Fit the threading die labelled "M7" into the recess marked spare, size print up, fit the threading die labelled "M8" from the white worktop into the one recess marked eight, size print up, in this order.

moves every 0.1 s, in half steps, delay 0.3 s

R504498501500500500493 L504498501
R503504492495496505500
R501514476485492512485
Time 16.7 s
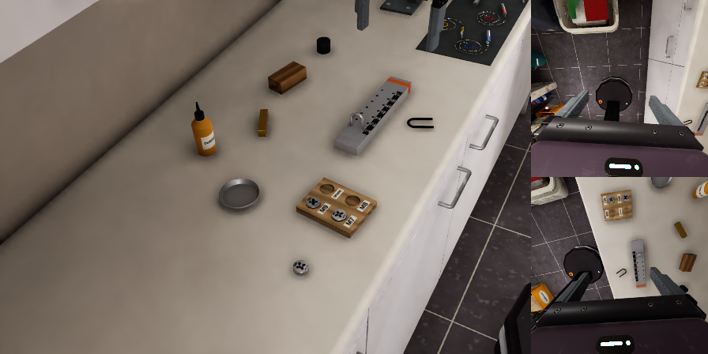C543 R541618448500600500423500564110e594529499 L603607342500600500423500564110e683517361

R500530456474486520500
R497544434463482525493
R493554416461484525500
R490560411468490520492
R486564413480500513500
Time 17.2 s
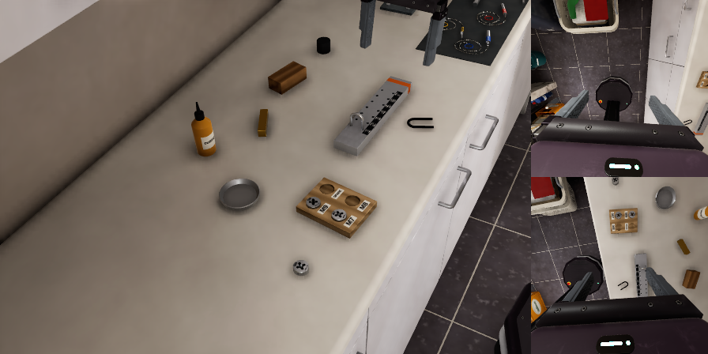C543 R540625439488597481417500556088e596537508 L603607342500600500423500564110e683517361

R483568418491510507493
R483558434500514502500
R486542457506516497500
R486532474507516495493
R488532483511516492500e467662448
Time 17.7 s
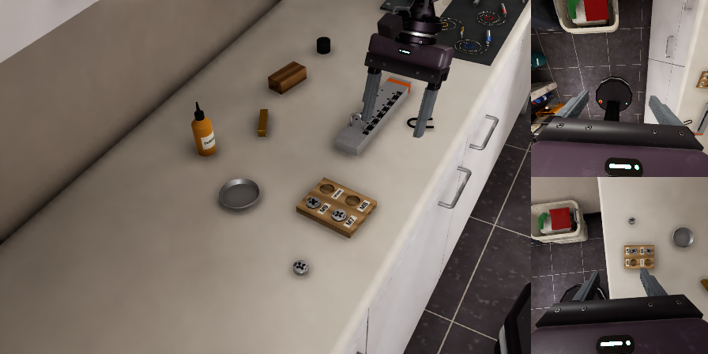C543 R535642416477592467418500557073e581559505 L603607341500600500423500564110e683517361

R492532483513514490492e470624429 L504498501
R493528477513512488500e470558427
R491524481513512488493e472508439
R490518487513512490500e473482445
R491518491513512490492e475476447
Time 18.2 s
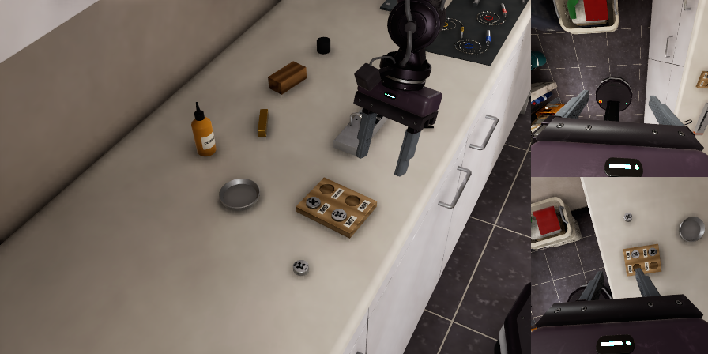C543 R531652410482596479427501568058e572590491 L603607342500600500423500564110e683517361

R487520494514510486500e476472441
R481524496516510484500e477468430
R472526502518508482500e479468418
R465528509518502482500e482468410
R462526519511488489500e489478435
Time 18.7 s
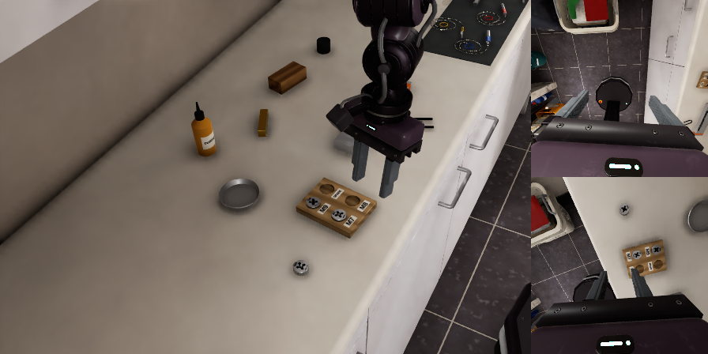C543 R527658407493600493434500575043e565582476 L603607342500600500423500564110e683517361

R464522529504476499500e499488474
R478522529499476504500e500498500
R492520519497482504500e501500504
R499510508
R502502502498498502500
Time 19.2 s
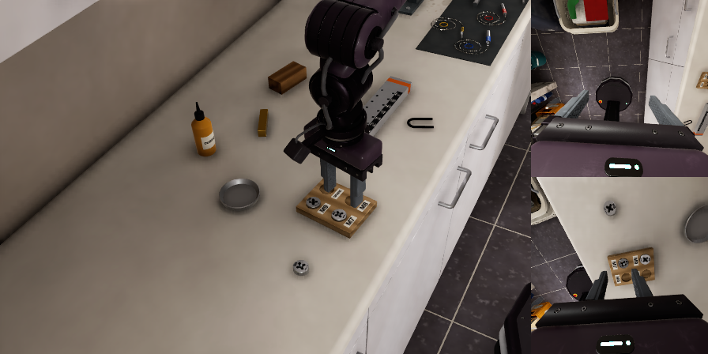C543 R517666412501600502425500567043e562577465 L603607341500600500423500564110e683517361

hold
R504498499
hold
hold
hold
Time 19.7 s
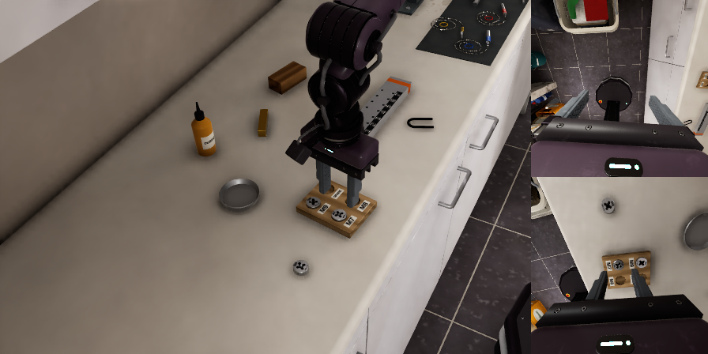C543 R516668412500600500423500564043e563577466 L603607341500600500423500564110e683517360

R506496503
hold
hold
hold
hold
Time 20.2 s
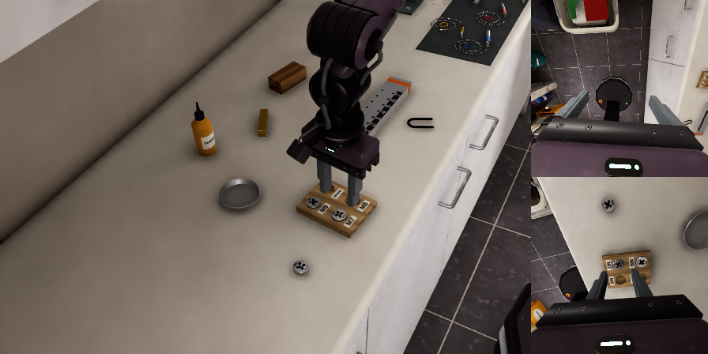C543 R516667413500600500423500564043e563577467 L603607342500600500423500564110e683517360

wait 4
R504498499
hold
hold
hold
R504506499
R504518497
R504528497
R502532498
R502528498
R504522499
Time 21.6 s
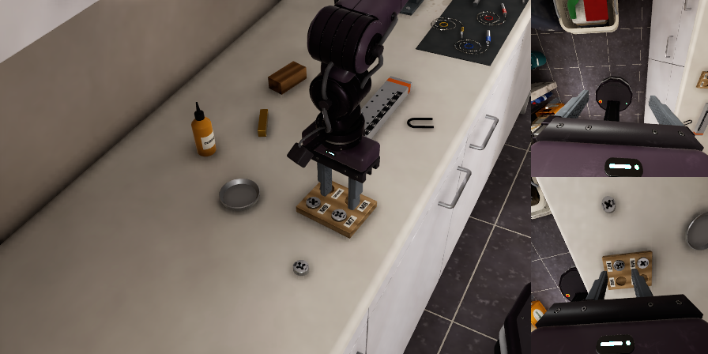C543 R516671412500600500423500564043e563579465 L603607342500600500423500564110e683517360

R506514499
R504510501
hold
hold
hold
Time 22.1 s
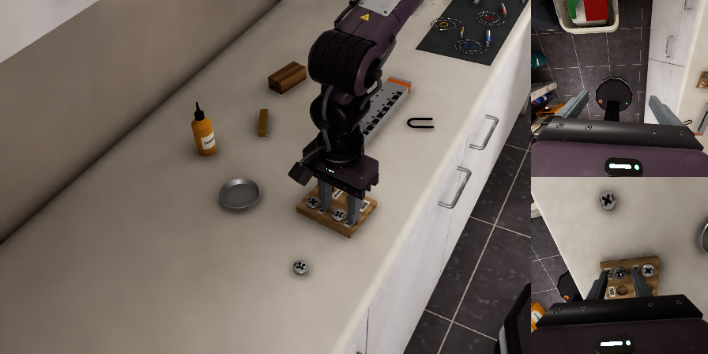C543 R516678412500600500423500564043e563581464 L603607342500600500423500564110e683517360

R502496500500500500460
R502498500500500500460
R504498501500500500460
hold
R504496501500500500467
hold
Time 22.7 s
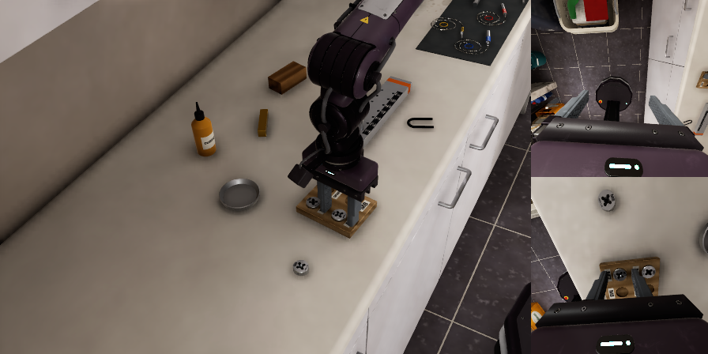C543 R516678412500600500423500564041e563581463 L603607341500600500423500564110e683517360

hold
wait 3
R504490499
R502482502
R500474514496500503500
R498472529495500505500
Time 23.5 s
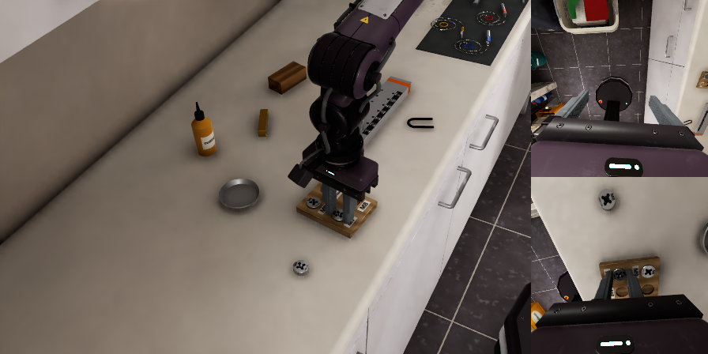C543 R516677412500600500423500564024e563581463 L603607342500600500423500564110e683517360

R494480545493500507500
R491490556489500508500
R491500554489500508500
R494506543491500507500
R496508529495500505500
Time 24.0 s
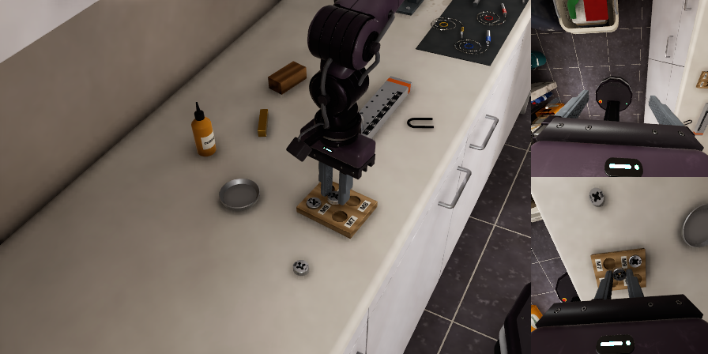C543 R514673421495600494423500564024e565579477 L603607342500600500423500564110e683517360

R498508514496500503500
R503506506498500502500
hold
hold
hold
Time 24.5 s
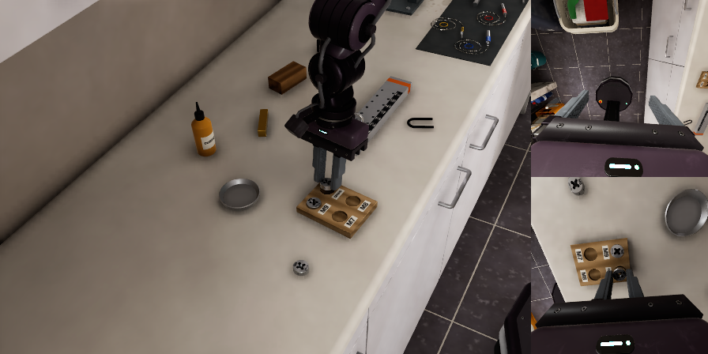C543 R513675428491599489423500564024e568579485 L603607341500600500423500564110e683517360

hold
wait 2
R502502500
R502506500
R502506502
R504504501
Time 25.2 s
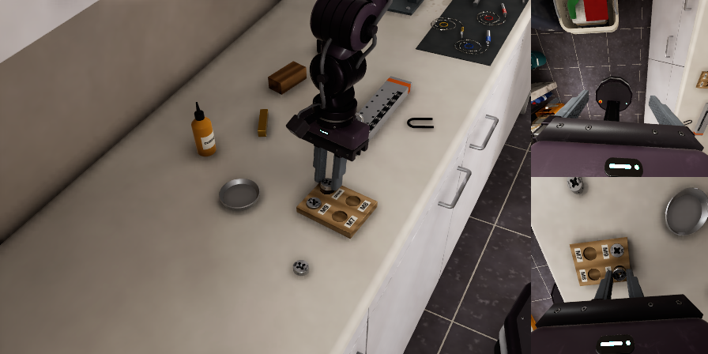C543 R513675428491599489423500564024e568579485 L603607341500600500423500564110e683517360

R506502503502500500500
R506500503506500497500
R504500501507500495500
R502500500507500493500
R502500500509500493500
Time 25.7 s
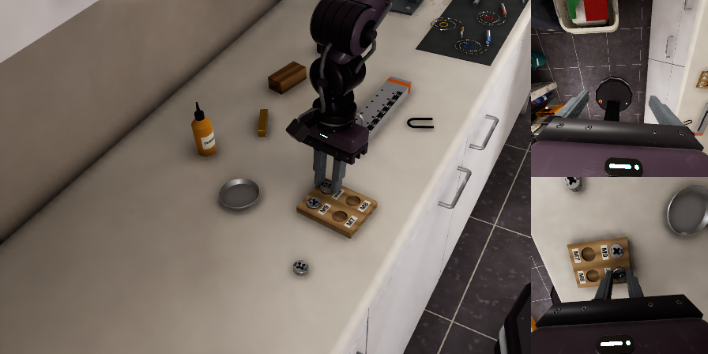C543 R513677428492599490423500564024e567579484 L603607342500600500423500564110e683517360

R502498500509500493500
R504498499507500495500
R504500499506500497500
R504500501504500497500
hold
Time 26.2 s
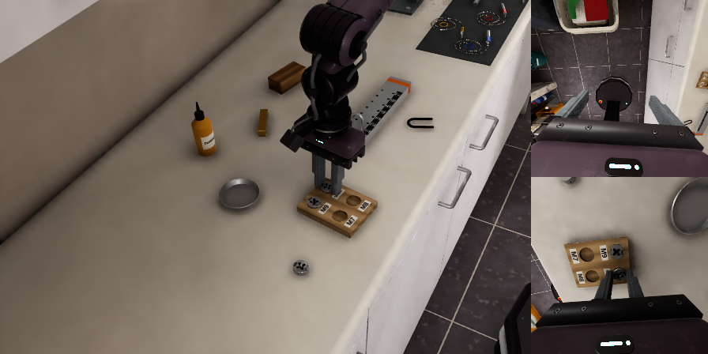C543 R513678428498600498423500564024e565580476 L603607341500600500423500564110e683517360

hold
R504498499500500500512
R504496499
hold
hold
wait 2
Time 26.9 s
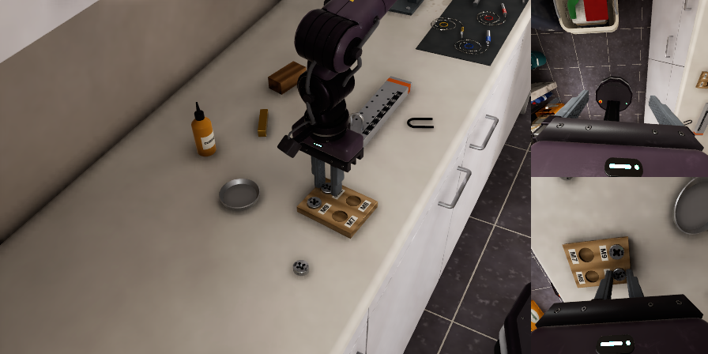C543 R513678428500600500423500564024e564581474 L603607342500600500423500564110e683517360

R502498502
hold
hold
hold
R504488499
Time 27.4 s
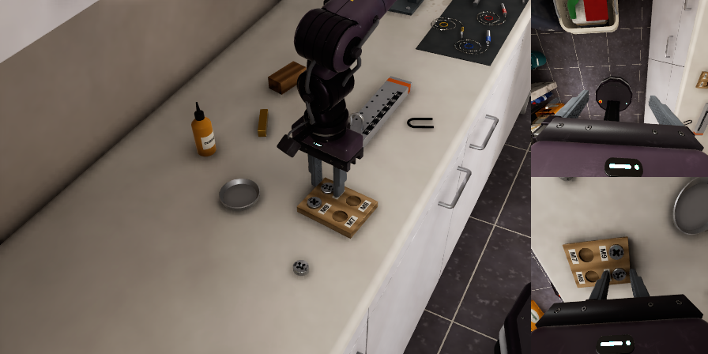C543 R513678428500600500423500564036e564581474 L603607342500600500423500564110e683517360

R504478497500500502507
R498470484498500502500e496488486
R492468467496500503500e494488473
R482470442495500505500
R477478420493500507500
R474486409491500507500
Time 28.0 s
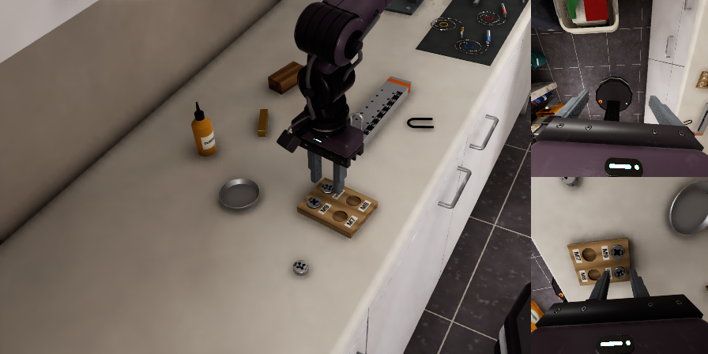C543 R512673426499600499423500564036e564578473 L603607342500600500423500564110e683517361

R472490409489500510500
R475496415491500509500
R477498420491500507500
R481502432493500507500
R485504448493500507500
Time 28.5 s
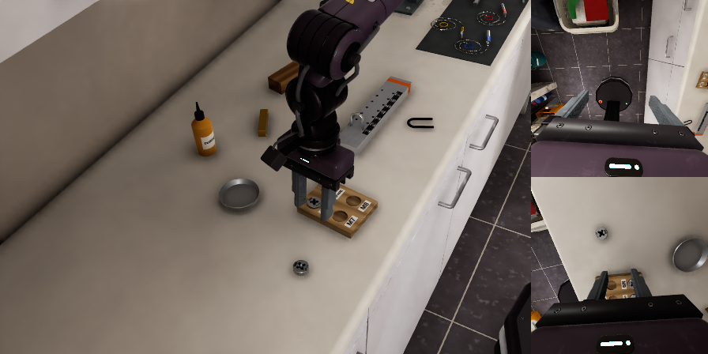C543 R503669403492599491423500564043e562580455 L603607341500600500423500564110e683517361

R494508467
R498508482
R501504492498500502500
hold
hold
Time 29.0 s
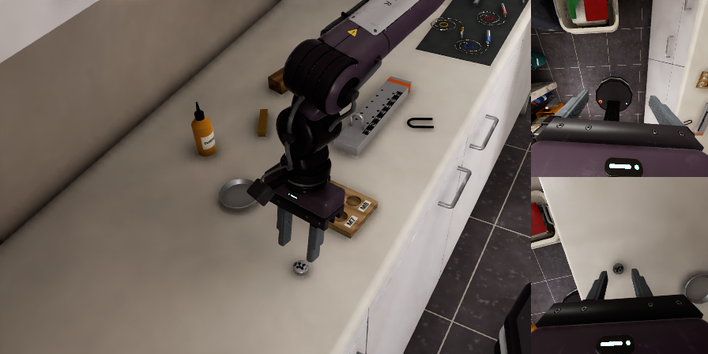C543 R498671388488598486423500563043e565583440 L603607341500600500423500564110e683517361

hold
hold
hold
R508498501
R508498503
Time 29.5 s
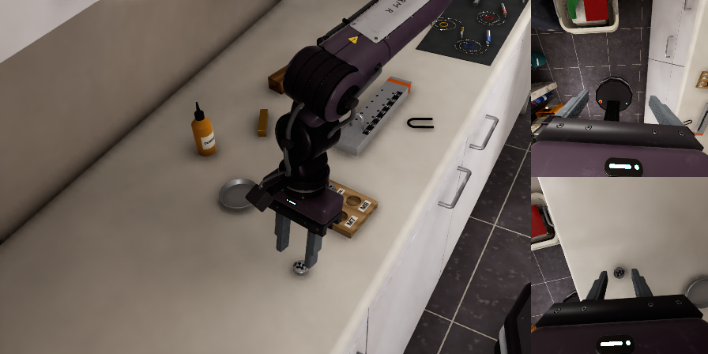C543 R498672387487598485423500563043e564583441 L603607342500600500423500564110e683517361

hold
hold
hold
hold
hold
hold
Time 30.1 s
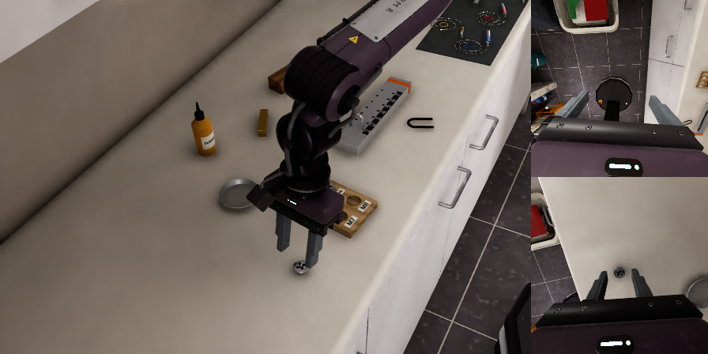C543 R498672387487598485423500563043e564583441 L603607341500600500423500564110e683517361

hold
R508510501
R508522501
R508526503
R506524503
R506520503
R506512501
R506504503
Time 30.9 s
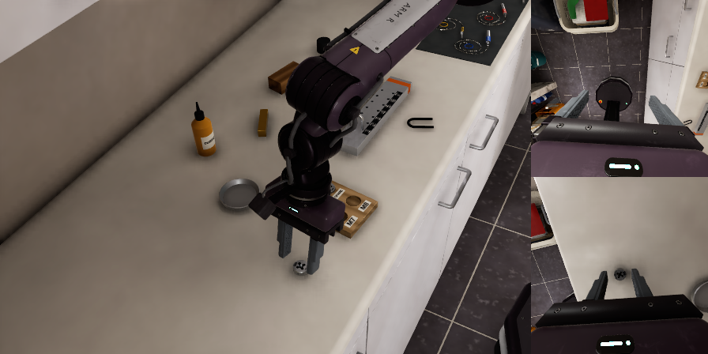C543 R498677387488598485423500563043e565586439 L603607341500600500423500564110e683517361

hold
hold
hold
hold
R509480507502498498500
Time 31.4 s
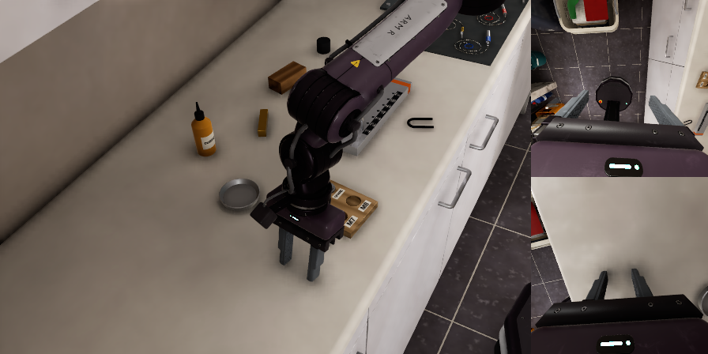C543 R498680387488598485423500563043e566588438 L603607342500600500423500564110e683517361

R516464512504492497500
R530456530509476495500e490466519
R541460549515464490500
R541472551517462490500
R538484543517466492500
R529492533513474494500
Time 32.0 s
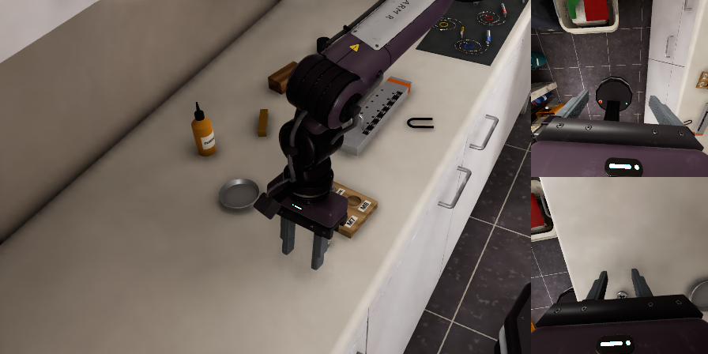C543 R502673391492599489415499553043e564581444 L603607341500600500423500564110e683517361

R519496522508484497500
R511496511504492499500
hold
R506498503
hold
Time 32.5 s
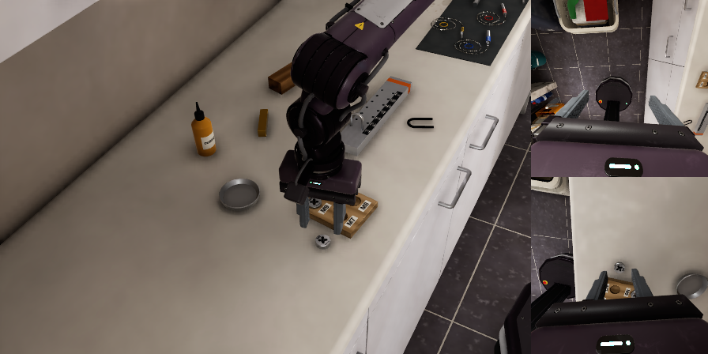C543 R508670400500600499405500531043e563578447 L603607341500600500423500564110e683517361

hold
hold
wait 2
R504508501
R504518501
R504524501
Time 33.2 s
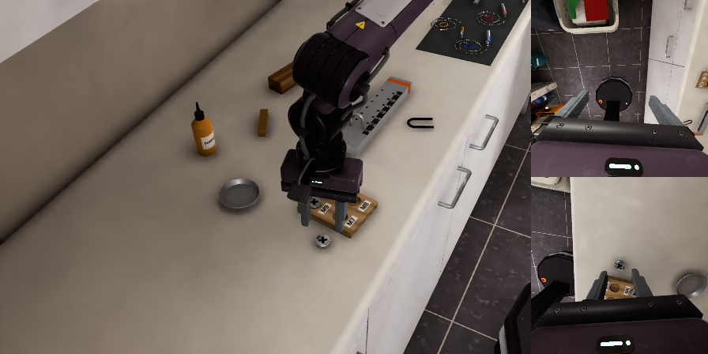C543 R509670400500600500405500530043e563578447 L603607342500600500423500564110e683517361

R504528499
R504526499
R504520501
R504514503
R506508501
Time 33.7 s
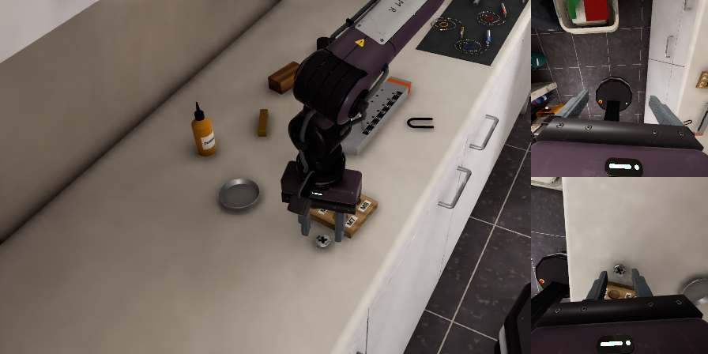C543 R508678400500600500405500530043e564582444 L603607342500600500423500564110e683517361

R506504501
hold
hold
hold
R504496501500500500460
